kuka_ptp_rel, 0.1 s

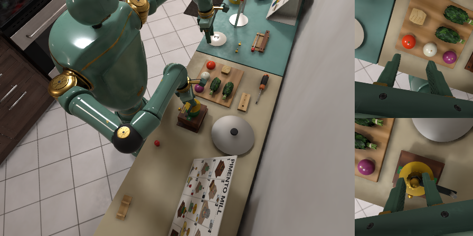R joints 100 18 -93 110 -133 94 35, 448 16 179, 29 17 -94, 52 -86 0, 30. L joints 74 78 -49 130 -136 123 14, 390 353 238, 23 3 -97, 14 -99 0, 46. Torso joints 341. Base. Camera 619 -411 940, -23 37 -90, 90 44 -5

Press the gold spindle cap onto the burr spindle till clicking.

R: PTP_REL {A1 0.02, A2 0.05, A3 0.02, A4 0.05, A5 0.02, A6 0.02, A7 -0.02}
